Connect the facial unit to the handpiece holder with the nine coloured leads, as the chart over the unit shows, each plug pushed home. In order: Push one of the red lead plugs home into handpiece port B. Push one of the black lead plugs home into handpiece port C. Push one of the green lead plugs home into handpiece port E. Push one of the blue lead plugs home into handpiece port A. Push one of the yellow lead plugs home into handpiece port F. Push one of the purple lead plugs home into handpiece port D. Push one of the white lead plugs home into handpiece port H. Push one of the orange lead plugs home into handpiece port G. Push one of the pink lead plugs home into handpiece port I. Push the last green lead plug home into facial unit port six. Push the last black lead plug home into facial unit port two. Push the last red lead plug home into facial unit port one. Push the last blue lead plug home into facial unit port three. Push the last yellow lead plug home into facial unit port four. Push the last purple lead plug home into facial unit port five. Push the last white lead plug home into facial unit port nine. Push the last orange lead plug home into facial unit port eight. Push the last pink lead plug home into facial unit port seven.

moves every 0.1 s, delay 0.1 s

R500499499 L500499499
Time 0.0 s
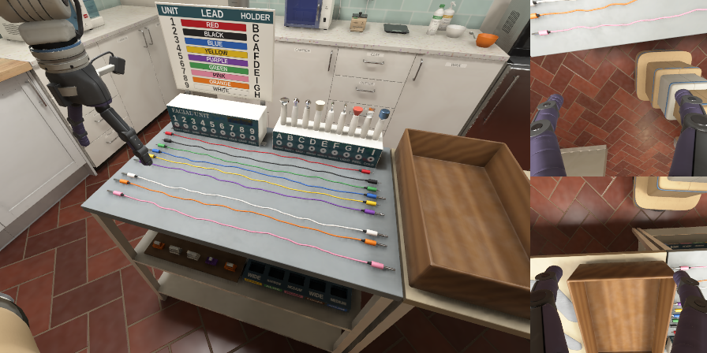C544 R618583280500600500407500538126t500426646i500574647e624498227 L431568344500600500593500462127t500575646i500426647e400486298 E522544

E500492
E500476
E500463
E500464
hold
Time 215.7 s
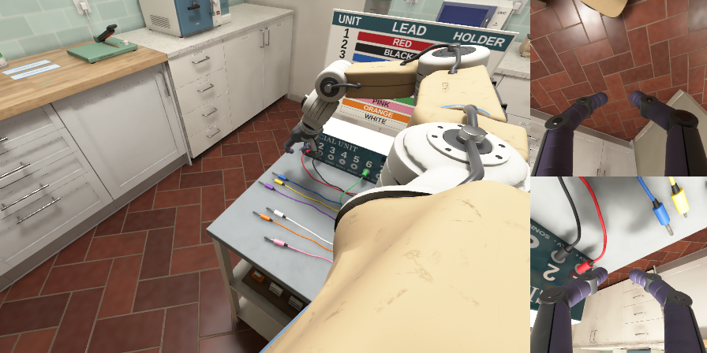C544 R527624413487589544404501471024t500479646i500520647e578540354 L395600218491600500492500400025t500521646i500480647e393508169 E445544

R492502487500483501500
R492502487500483501500
R492503488500482500500e505503495
R494505488500483500500
R493506489500483501500
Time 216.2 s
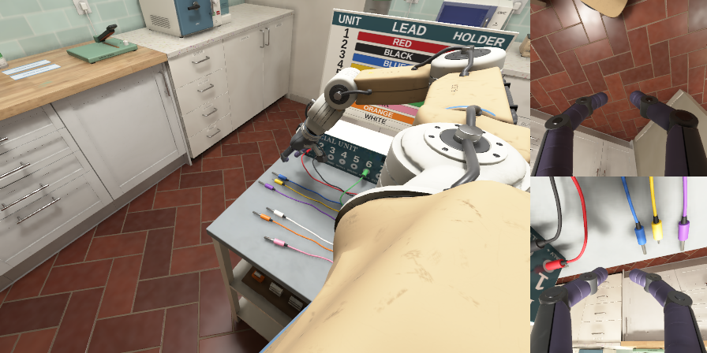C544 R522625407474589537419501441024t500479646i500520647e582541351 L395599218491600500492500400025t500521646i500480647e393508169 E445544

R494507490500482500500
R495509491500483500500
R496510494500488500500
R499509496500492500500
R500505497
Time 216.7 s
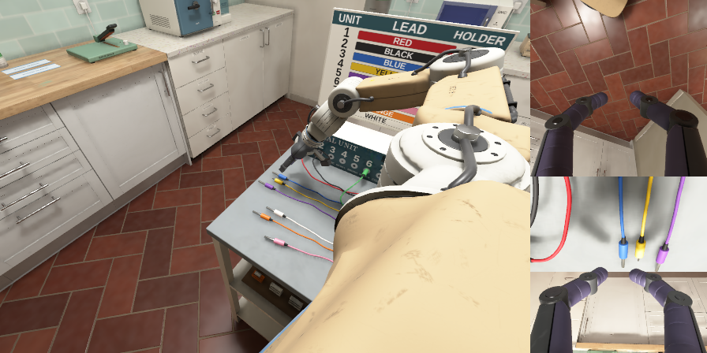C544 R518631403464589528439501421024t500479646i500520647e580541352 L395599218491600500492500400025t500521646i500480647e393508169 E445544

hold
hold
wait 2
R500498499
R499498499
hold
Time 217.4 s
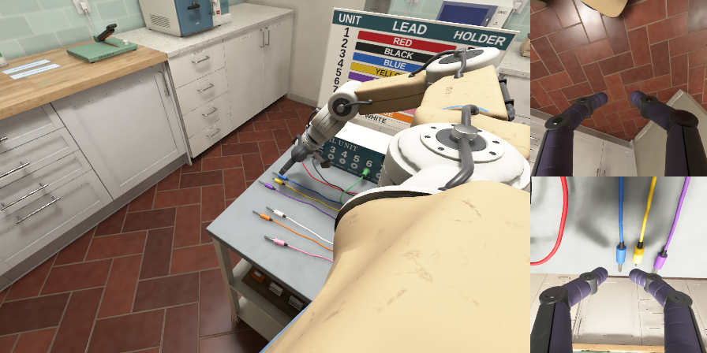C544 R518632402464589527440500420024t500479646i500520647e580541352 L395599218491600500492500400025t500521646i500480647e393508169 E445544

hold
hold
R499509501500499500500t500502499i500496499
R497518502t500506498i500491497
R497517501t500502499i500497499
R499511499t500505499i500493498
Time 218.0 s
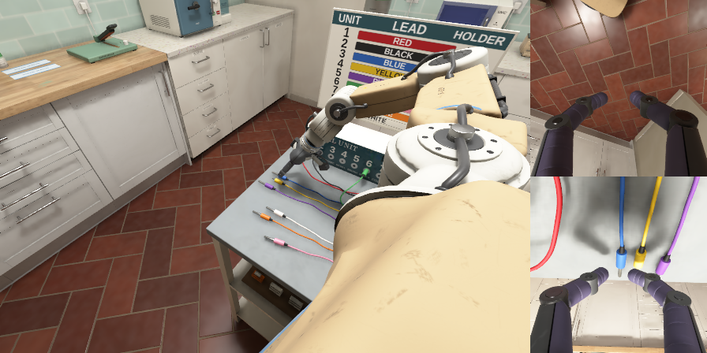C544 R517638403464589527441500419016t500483645i500515645e576542354 L395599218491600500492500400025t500521646i500480647e393508169 E445544

R500507497500500501500t500498502i500504502
R500505497
R500505498t500497501
R501504499
R500502499
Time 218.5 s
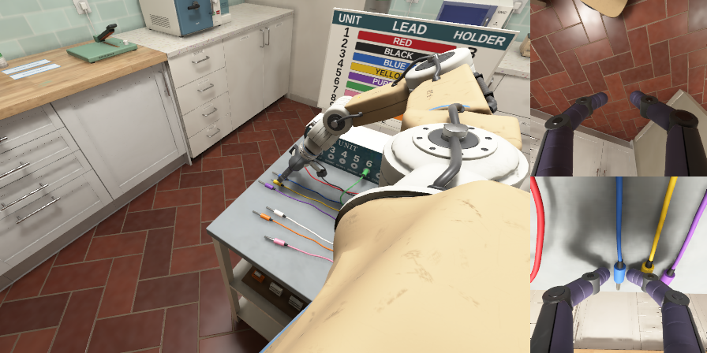C544 R517642403463589527441500419018t500482646i500517646e575543355 L395599218491600500492500400025t500521646i500480647e393508169 E445544

R500502498i500503500
Ri500503501
Ri500504501
Rt500503501i500498501
Ri500497501
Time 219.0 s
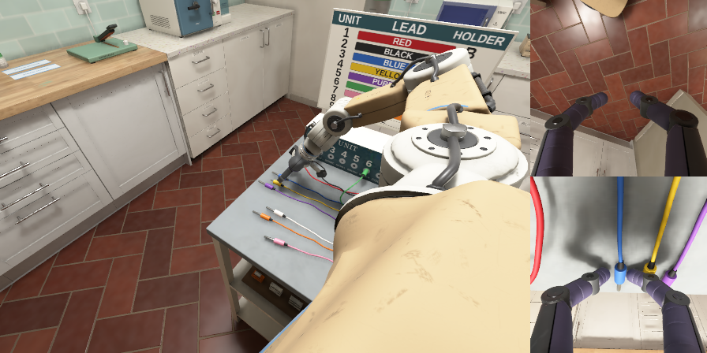C544 R517642404463589527441500419018t500482645i500517646e575543356 L395599218491600500492500400025t500521646i500480647e393508169 E445544

Rt500504500i500496500
Rt500505500i500495500
Rt500505500i500495500
Rt500505500i500495500
Rt500504498i500494497
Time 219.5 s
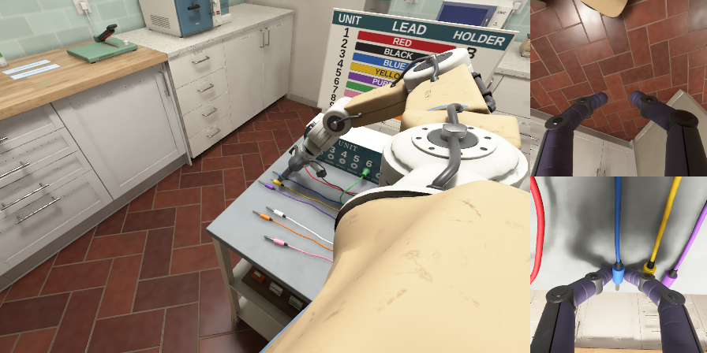C544 R517642404463589528441500419011t500486647i500513647e575543356 L395599218491600500492500400025t500521646i500480647e393508169 E445544

Rt500512494i500482491
Rt500519490i500472484
Rt500521490i500472484
R501500497i500472484
R501495497499502499500
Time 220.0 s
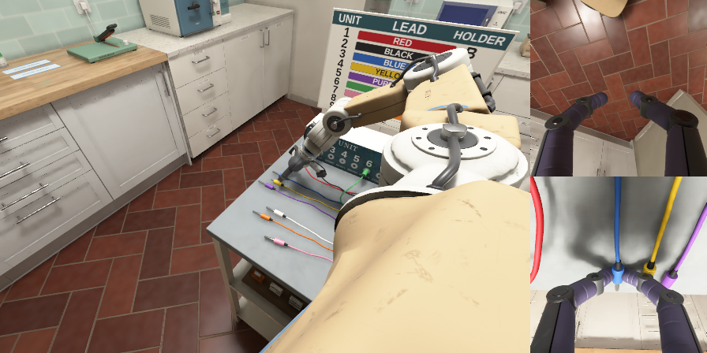C544 R517642404463589527441500419006t500487645i500510646e575543355 L395599218491600500492500400025t500521646i500480647e393508169 E445544

R501489497500505499500
R501483497500511500500t500517492i500475487
R503480496500516501500t500511496i500484493
R504480495500517500500t500508497i500488495
R505480495500518500500
